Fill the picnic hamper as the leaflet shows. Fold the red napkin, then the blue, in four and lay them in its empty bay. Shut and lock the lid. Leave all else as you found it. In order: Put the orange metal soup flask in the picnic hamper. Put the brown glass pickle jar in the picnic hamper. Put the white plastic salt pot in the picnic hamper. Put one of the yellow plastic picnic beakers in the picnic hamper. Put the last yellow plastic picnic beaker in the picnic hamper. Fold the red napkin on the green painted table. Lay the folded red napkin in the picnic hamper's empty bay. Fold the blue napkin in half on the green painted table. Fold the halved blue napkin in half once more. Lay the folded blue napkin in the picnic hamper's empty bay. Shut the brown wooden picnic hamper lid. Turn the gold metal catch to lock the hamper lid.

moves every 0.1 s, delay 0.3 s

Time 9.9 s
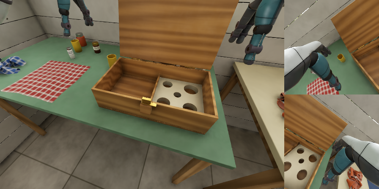C546 R575536331499600500530500595119t521486652i530630654m506630655e654521242 L435536383500600501470501405119t522514652i530370654m506370654e353549301

hold
R510500490t500503501i500497501m500496500 L501502508500505500500t500497501i500503501m500504500
R524501475t500507501i500493501m500493500 L503506520500512500500t500493501i500507501m500507500
R535502464t500510501i500490501m500490500 L505508528500516500500t500490501i500510501m500510500
R539502461500501500500t500506500i500496500m500495500e519507444 L506508531500517500500t500489500i500510500m500511500
R538503462t500504500i500497500m500495500e515506441 L506508531500518500500t500495500i500504500m500505500
R536502462t500504501i500498500m500498500e512507440 L504509531500518500500t500496500i500503500m500504500
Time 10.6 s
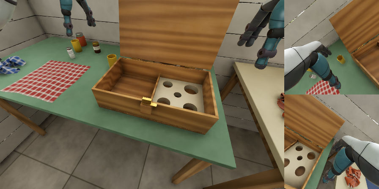C546 R582536324500600501530500595112t521492653i530623655m506625654e658522235 L436538389500600500459500409112t522508653i530376655m506375654e355550303

R536502462t500512502i500492501m500495500e509509439 L503510531501517500500t500492501i500504500m500503500
R537502462t499500500i500499500m500499500e505508438 L504510531501517500500t500499500i500501500m500502500
R537502462499501500500t500503500i500499500m500498500e502507437 L505509531500517500500i500500499
R538501462t500494499i500503499m500501500 L505508531500517500500i500499500
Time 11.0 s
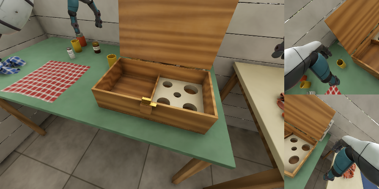C546 R598537308500600501531499595100t522499654i530618655m506619654e664526210 L438542402500600500437500423096t522500653i530384655m506383654e363554311

R537502462 L505509530501517500500
R537502462 L505508530501517500500
R536502462 L505509531500517501500
R537502462499501501500 L505509531500517501500
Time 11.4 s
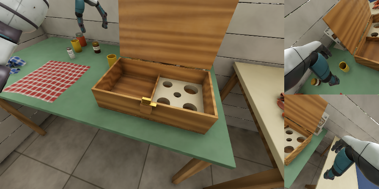C546 R614538291500600501532499595097t521500654i530617655m506617654e665529183 L440545416501600500419500441094t522499653i530384655m506385654e374555319

R538502463 L505509531501518501500
R537502463500501500500e480508447 L504508531501518501500
R534502464e480510455 L504507529501516501500
R530501469 L504506525501513501500
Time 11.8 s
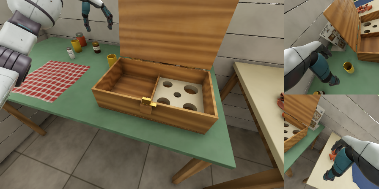C546 R629539275500600500533500595100t521498654i530618655m506618654e660532156 L442549429501600499406500465094t522500653i530385655m506385654e388551329

R527501472 L503506522501512501500
R530502470 L502504515501508501500
R534502465500501500500e479508468
R536501462e479509471
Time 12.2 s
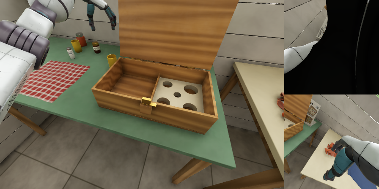C546 R643540261500600500533500594100t521498654i530618654m506618654e651535136 L443553440501600500401501487094t522500653i530385655m506385654e406540338

R535501462e480509474
R524501475
R510501490
hold
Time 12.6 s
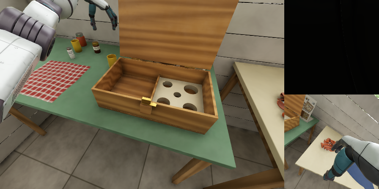C546 R658540246500600501534500594100t521498654i530618654m506618654e643538123 L444553443500600500400500492094t522500653i530385655m506385654e414533341

hold
hold
hold
hold
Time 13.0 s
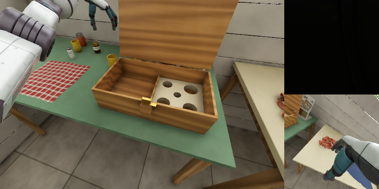C546 R662541241500600501534499594100t521498654i530618654m506618654e639540118 L444553443500600500400500492094t522500653i530385655m506385654e414533340

L500499500
hold
hold
hold
hold
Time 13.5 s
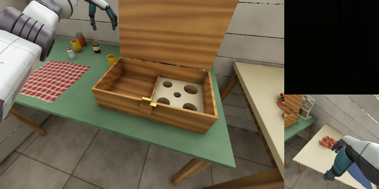C546 R662541241500600500534500594100t521498654i530618654m506618654e639540118 L444553443500600500400500492094t522500653i530385655m506385654e414533341

L501500499
B500501500
L501500499 B500502500
L501500499 B501503500
L501501499 B501503499
L502501499 B501504499
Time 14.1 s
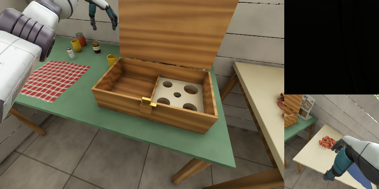C546 R662541241500600500534500594100t521498654i530618654m506618654e639540118 L444553443500600500400500492094t522500653i530385655m506385654e414533340

L504501498 B501505499
L504499497 B501505500
L503500497 B501506499
L504500496 B501507499
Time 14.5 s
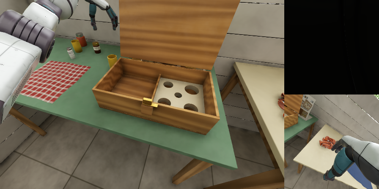C546 R662541241500600500534500594100t521498654i530618654m506618654e639540118 L445553442500600500400500492094t522500653i530385655m506385654e413535340

L505500496 B501507499
L505501496 B501507499
L506500496 B501508499
L507500496 B501509499
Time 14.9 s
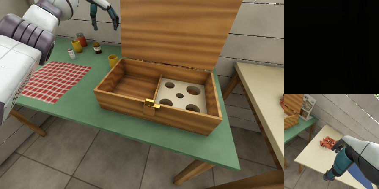C546 R662541241500600500534500594100t521498654i530618654m506618654e639540118 L446553441500600500400500492094t522500653i530385655m506385654e412537340

L506500495499499500500 B502510499
L506501495 B502510498
L507500495 B502511498
L508500494 B502511498
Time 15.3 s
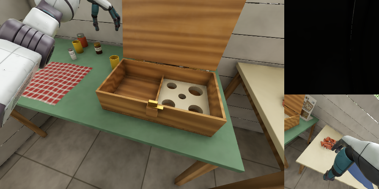C546 R662541241500600500534500594100t521498654i530618654m506618654e639540118 L449553439500600500400500492094t522500653i530385655m506385654e410540339

L508499494 B502512499
L508501494 B502512499
L508501494e494505497 B502513498
L509501493500499500500 B502513498
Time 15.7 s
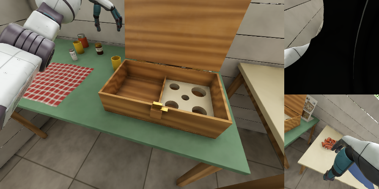C546 R662541241500600500534500594100t521498654i530618654m506618654e639540118 L452553437500600500400500491094t522500653i530385655m506385654e409542339

L510499493 B502514498
L510499493 B503514498
L510500493 B503514498
L510501493 B503515498
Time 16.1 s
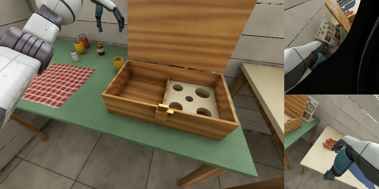C546 R662541241500600500534500594100t521498654i530618654m506618654e639540118 L456553434499600500400499490094t522500653i530385655m506385654e407545338

L510500493 B502515498
L510499492500499499500 B502516498
L511500492 B503516498
L511501492 B503516498
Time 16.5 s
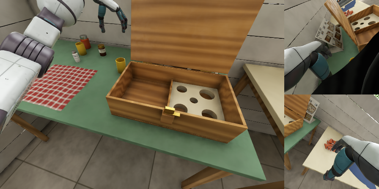C546 R662541241500600500534500594100t521498654i530618654m506618654e639540118 L460553431499600500401499490094t522500653i530385655m506385654e406548337

L511501493 B503516497
L512501492 B503517497
L512499491 B503517498
L511500491500499500500 B503517498
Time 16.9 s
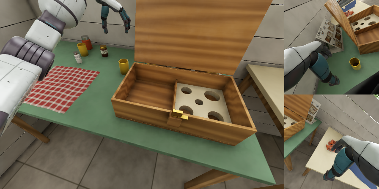C546 R662540241500600500534500594100t521498654i530618654m506618654e639540118 L465553427500600500401500489094t522500653i530385655m506385654e405551337

L511500492 B503517498
L513500492 B503517497
L513500492 B503518498
L513500491 B503518498
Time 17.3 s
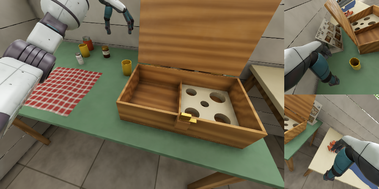C546 R662541241500600500534500594100t521498654i530618654m506618654e639540118 L470553424500600500401500488094t522500653i530385655m506385654e405553336

L511501492 B503518498
L512501492500499500500 B503517497
L513500492e499502499 B503517497
L513499491e499502499 B503518497
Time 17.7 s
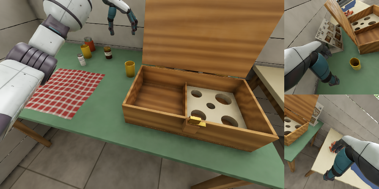C546 R662541241500600500534500594100t521498654i530618654m506618654e639540118 L475553420500600500401500488094t522500653i530385655m506385654e405555336

L512499491e500502500 B503518498
L511501492 B503518498
L512500492499499499500 B503517498
L513500492 B503517497
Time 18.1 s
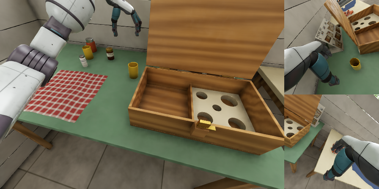C546 R662541241500600500534500594100t521498654i530618654m506618654e639540118 L480553417499600501401500487094t522500653i530385655m506385654e405556336

L513500492 B503517497
L512500492500500500500 B503517498
L511500492 B503517498
L512501492 B503517498
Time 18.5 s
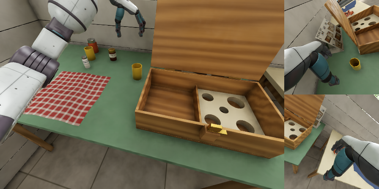C546 R662540241500600500534500594100t521498654i530618654m506618654e639540118 L486553413500600500401500486094t522500653i530385655m506385654e406558336

L512500492500499500500 B503516497
L512500493 B503516498
L512499493 B503516498
L511500493 B503515498
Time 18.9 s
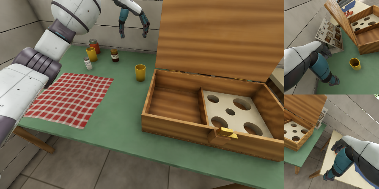C546 R662540241500600500534500594100t521498654i530618654m506618654e639540118 L491553410500600500401500486094t522500653i530385655m506385654e407559336

L510500493 B502515498
L511500493 B502515498
L510499493500499500500 B502514498
L509500494 B503514498
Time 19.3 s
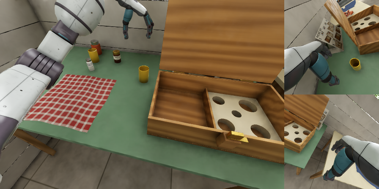C546 R662540241500600500534500594100t521498654i530618654m506618654e639540118 L496553407500600500401500485094t522500653i530385655m506385654e409560336

L510501494 B503513498
L510501495 B502513498
L509500495 B502512498
L508499494 B502512498
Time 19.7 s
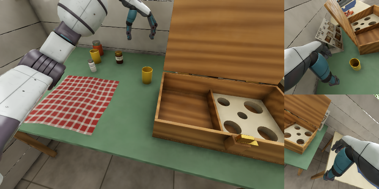C546 R662540241500600500534500594100t521498654i530618654m506618654e639540118 L500553404500600500401500484094t522500653i530385655m506385654e410561337

L508500494 B502512499
L508501495 B502511499
L507500496500499500500 B502510499
L507500496 B502510498
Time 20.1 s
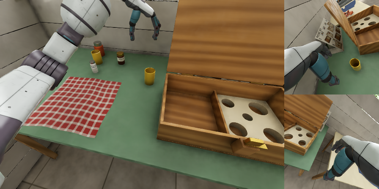C546 R662540241500600500534500594100t521498654i530618654m506618654e639540118 L504553401500600500401500484094t522500653i530385655m506385654e412562337

L507500495 B501509498
L506500496 B501509499
L506500496 B501508499
L506500497e500498500 B502507499
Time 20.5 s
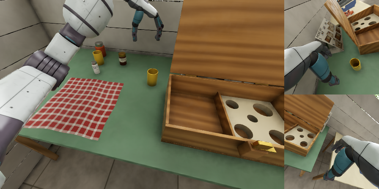C546 R662540241500600500534500594100t521498654i530618654m506618654e639540118 L507553399500600500401500483094t522500653i530385655m506385654e413562337

L506501497 B501507499
L505499497 B501506499
L503500497 B501505499
L503499498 B501505500
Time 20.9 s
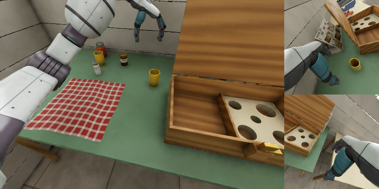C546 R662540241500600500534500594100t521498654i530618654m506618654e639540118 L510553398500600500401500483094t522500653i530385655m506385654e414562337

L504500499 B501505500
L503500499 B501504499
L502500499
B500502500
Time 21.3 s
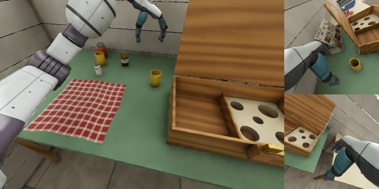C546 R662541241500600500534500594100t521498654i530618654m506618654e639540118 L511553397500600500401500483094t522500653i530385655m506385654e414562338

L501500498
L500500499
hold
hold
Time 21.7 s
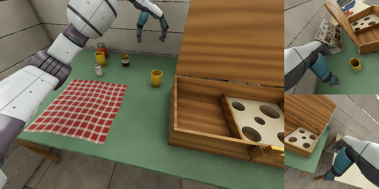C546 R662541241500600500534500594100t521498654i530618654m506618654e639540118 L512553396500600500401500483094t522500653i530385655m506385654e415562338

hold
L482504513500492500500t500496500i500502500m500504500
L464509526500484500500t500495500i500504500m500505500
L455512532500480500500t500495500m500505500
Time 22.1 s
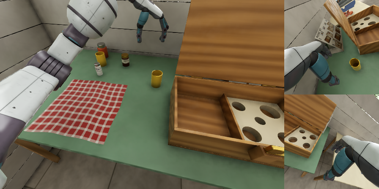C546 R662541241500600500534500594100t521498654i530618654m506618654e639540118 L512553396500600500401500483094t522500653i530385655m506385654e415562338

L457512532500480500500t499496500i500504500m500504500
L458511531501481500500t499499500i500499500m500501500
L458511531501481500500t500492500i500504500m500502500
L457510531501480500500t500499500i500501500m500501500
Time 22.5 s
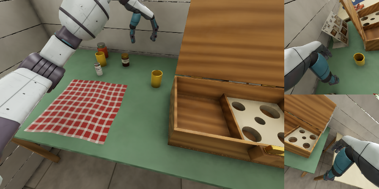C546 R662541241500600500534500594100t521498654i530618654m506618654e639540118 L501556405500600500406500465086t522495653i530388655m506389654e407563335

L457511532501480501500t500498500e480497492
L457512531501480501500t500502500i500501500e482496493
L458511531501481500500e486498494
L458511531501481500500e489499495
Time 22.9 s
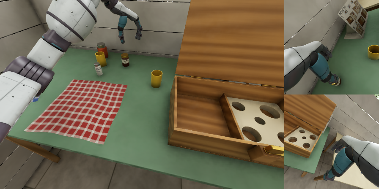C546 R662541241500600501534500594100t521498654i530618654m506618654e639540118 L483561418501600499420500440078t521490653i530391655m506392654e398564331

L458511532501480501500t500501500e491498496
L457511531501480501500e493498497
L457511531501480500500e495498498
L457511532501480500500e497496500
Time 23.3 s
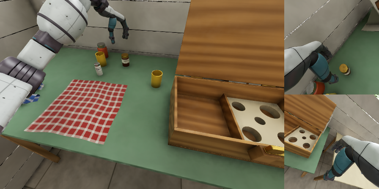C546 R662541241500600501534500594100t521498654i530618654m506618654e639540118 L465565432501600499440500420079t521491653i530392655m506392654e392563329

L458511532501480501500e500494502
L458511531501481501500
L461510529501482501500
L475507518501488501500
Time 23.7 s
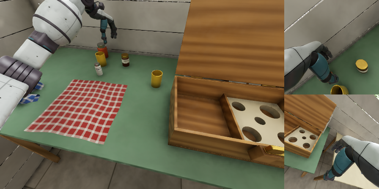C546 R662541241500600500534500594100t521498654i530618654m506618654e639540118 L446570445501600499467499406080t521492653i530392655m506392654e390562328

L491502507
hold
hold
L494507505
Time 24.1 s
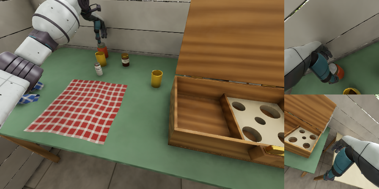C546 R662540241500600500534500594100t521498654i530618654m506618654e639540118 L431574456501600499490499400080t521492653i530392655m506392654e392560330

L488514510
L490512508
hold
hold
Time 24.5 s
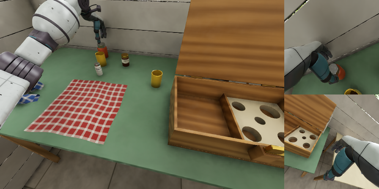C546 R662541241500600500534500594100t521498654i530618654m506618654e639540118 L430575457500600500491500400080t521492653i530392655m506392654e392560330

hold
L500507500t500498500i500501500m500502500
L500515500t500495500i500504500m500505500
L500519500m500505500
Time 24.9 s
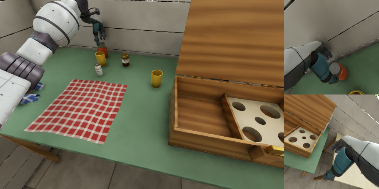C546 R662540241500600500534500594100t521498654i530618654m506618654e639540118 L427578459500600500491500400080t521492653i530392655m506392654e393560330

L500517500t500496500i500504500m500505500
L500510500t500496500i500504500m500505500
Lt500496500i500504500m500505500
Lt500496500i500505500m500505500
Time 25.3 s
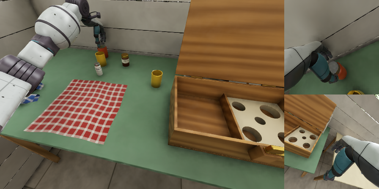C546 R662540241500600500534500594100t521498654i530618654m506618654e639540118 L427583459500600500491500400072t521488653i530395655m506396654e392563329

Lt500501500i500505500m500505500
Li500505500m500505500
Li500505500m500505500
Li500505500m500505500
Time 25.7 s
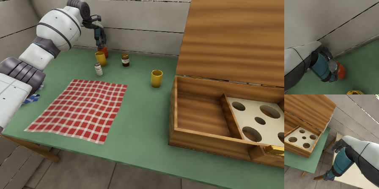C546 R662541241500600500534500594100t521498654i530618654m506618654e639540118 L427585459500600500491500400064t521485653i530400655m506402655e392564329

Li500506500m500505500
Li500506500m500505500
Li500506500m500505500
Li500506500m500505500
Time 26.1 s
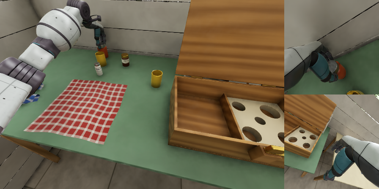C546 R662541241500600500534500594100t521498654i530618654m506618654e639540118 L427585459500600500491500400059t521486653i529406655m506408655e392564329

Li500506500m500505500
Lt500497500i500502500m499500500
Lt501484499i500507498m500503499
Lt502472496i500515495m500506497
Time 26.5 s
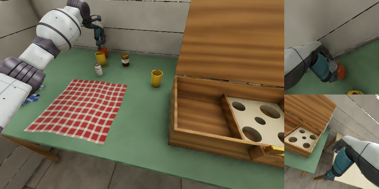C546 R662541241500600500534500594100t521498654i530618654m506618654e639540118 L427585459500600500491500400052t522486653i529413655m506414655e392564329

Lt502464493i500521493m501510496
hold
Lt503464492i499523493m500512496
hold
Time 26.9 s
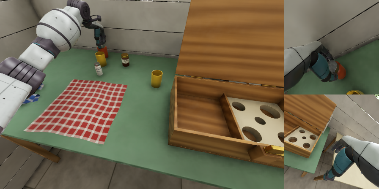C546 R662541241500600500534500594100t521498654i530618654m506618654e639540118 L427585459500600500491500400047t522483653i530415655m506416654e392564329

hold
hold
hold
hold
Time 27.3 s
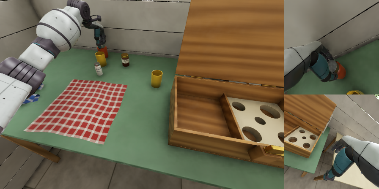C546 R662541241500600500534500594100t521498654i530618654m506618654e639540118 L427585459500600500491500400046t521482653i529415654m505416654e392564329

L499500501
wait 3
L500487500
L500473500500501500500
L501455500500503500500
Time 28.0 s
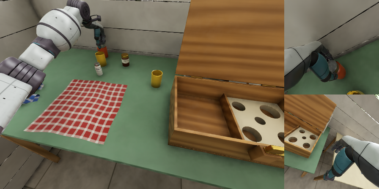C546 R662541241500600500534500594100t521498654i530618654m506618654e639540118 L427585459500600500491500400046t521482653i529415655m505416654e392564329

L502445499500505500500e505471507
L504441495500506500500
L506445490500506500500
L515456479500506500500
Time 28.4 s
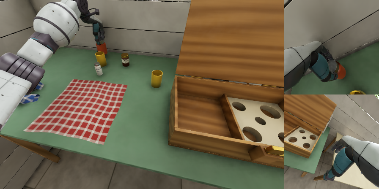C546 R662540241500600500534500594100t521498654i530618654m506618654e639540118 L427576459500600500489500401046t521482653i529415655m505416654e393559330

L523468468500506500500
L529483460500506500500
L531492456499505500500
L532498455499505500500e483511489
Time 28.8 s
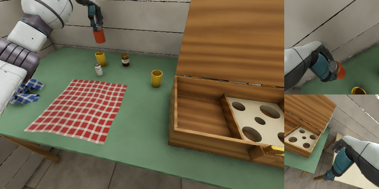C546 R662541241500600500534500594100t521498654i530618654m506618654e639540118 L431554455500600500480500402046t521482653i529415655m505416654e394550332

L533499455499506500500
L533500454498505500500
L533499454498505499500
L533500454499505499500
